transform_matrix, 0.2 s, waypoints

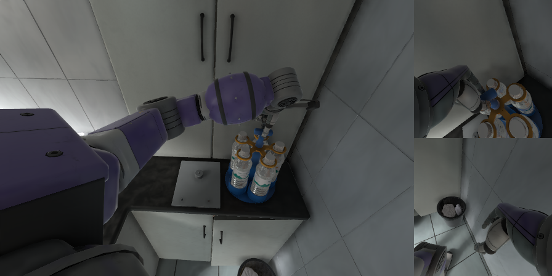R 116 -227 605, -14 24 -96, 95 -24 -20, 25, tips 15 19 125, 15 75 126, 7 44 74, -10 40 66. L 548 202 1090, -3 2 -100, -85 -53 1, 9, tips 16 -28 125, 16 -59 126, 7 -45 63, -10 -44 56. Base. Head 40 40. Camera 66 55 1445, 59 49 -64, 64 -77 0
right matrix: 0.284 0.949 -0.139 0.116 0.938 -0.245 0.245 -0.227 0.198 -0.200 -0.960 0.605; gripper: 0.025; thumb: 0.015 0.019 0.125; index: 0.015 0.075 0.126; middle: 0.007 0.044 0.074; ring: -0.010 0.040 0.066
left matrix: 0.534 -0.845 -0.026 0.548 -0.845 -0.534 0.016 0.202 -0.027 0.013 -1.000 1.090; gripper: 0.009; thumb: 0.016 -0.028 0.125; index: 0.016 -0.059 0.126; middle: 0.007 -0.045 0.063; ring: -0.010 -0.044 0.056
base: 0.000 0.000 0.000
head: 0.698 0.700

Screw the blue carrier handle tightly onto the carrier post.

right ring: -0.010 0.040 0.065
left matrix: 0.534 -0.845 -0.025 0.548 -0.845 -0.534 0.016 0.202 -0.027 0.013 -1.000 1.084; gripper: 0.000; thumb: 0.018 -0.046 0.119; index: 0.019 -0.042 0.120
